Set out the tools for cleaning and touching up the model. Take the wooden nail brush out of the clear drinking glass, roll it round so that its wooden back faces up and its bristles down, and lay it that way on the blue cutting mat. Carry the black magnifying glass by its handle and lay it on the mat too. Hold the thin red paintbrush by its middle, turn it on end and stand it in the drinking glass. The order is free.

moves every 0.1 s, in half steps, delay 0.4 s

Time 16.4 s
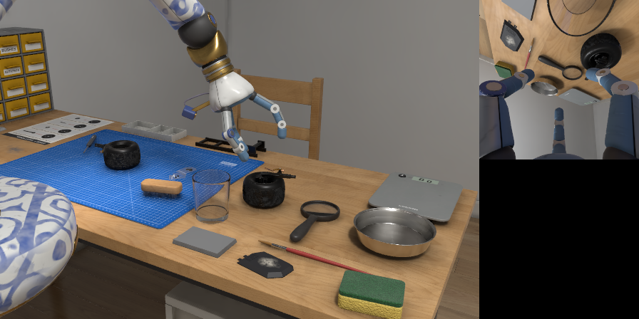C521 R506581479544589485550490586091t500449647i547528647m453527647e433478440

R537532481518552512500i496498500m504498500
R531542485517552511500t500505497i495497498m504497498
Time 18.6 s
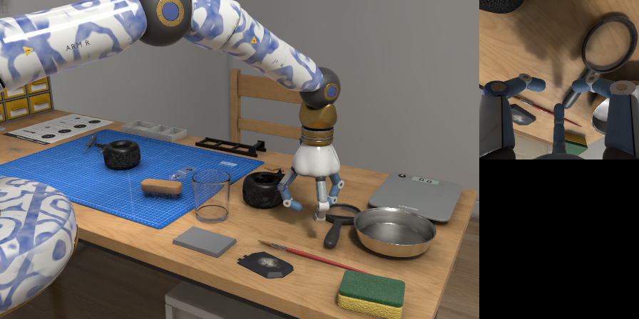C521 R534612465501600500592499460046t500469633i526515633m474515633e467515432

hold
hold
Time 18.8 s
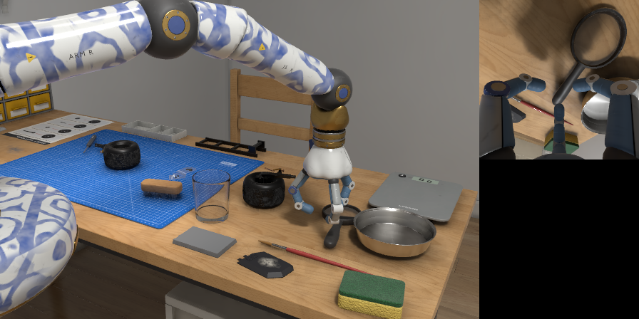C521 R540612463503600501593498463046t500469633i527515633m473516633e469520430

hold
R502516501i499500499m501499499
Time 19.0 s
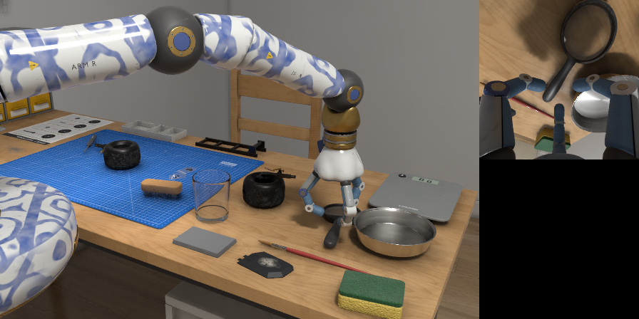C521 R544612461503600502594497466046t500469633i527515633m473516633e471525428

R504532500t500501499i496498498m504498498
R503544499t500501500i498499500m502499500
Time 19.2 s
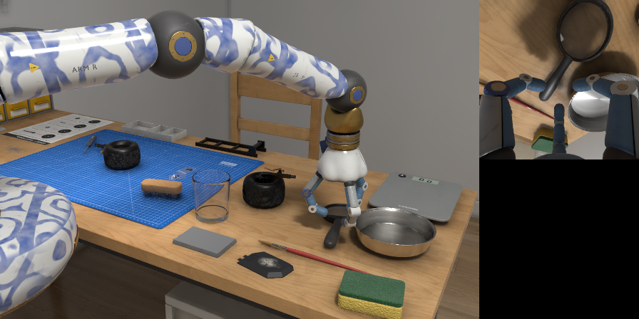C521 R545612461504600502594497467046t500469633i527515633m473516633e471525428

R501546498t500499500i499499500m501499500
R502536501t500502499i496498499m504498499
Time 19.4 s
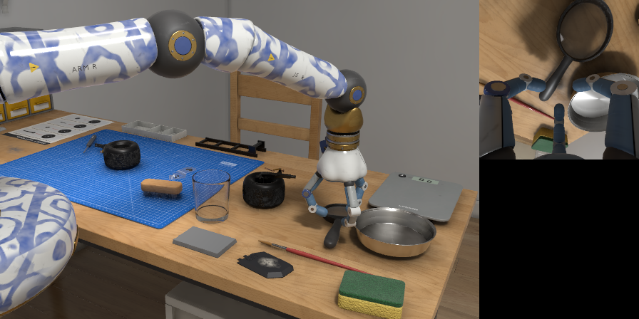C521 R545612461504600502594497467046t500469633i527515633m473516633e471525428

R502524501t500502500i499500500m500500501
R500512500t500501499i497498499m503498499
